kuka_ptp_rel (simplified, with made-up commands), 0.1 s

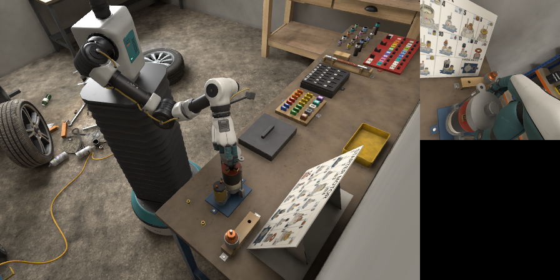R joints 42 0 85 -36 -108 52, 546 -330 234, 0 0 -100, 35 -94 0, 65, tips 15 7 125, 24 88 126, 6 87 125, -10 41 57, -22 41 51. Torso joints 441. Base. Camera 705 -924 970, -24 64 -73, 96 26 -10

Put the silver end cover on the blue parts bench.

PTP_REL {A1 -0.54, A2 -1.53, A3 1.92, A4 -0.14, A5 0.50, A6 -3.32}
GRIP(50.9)
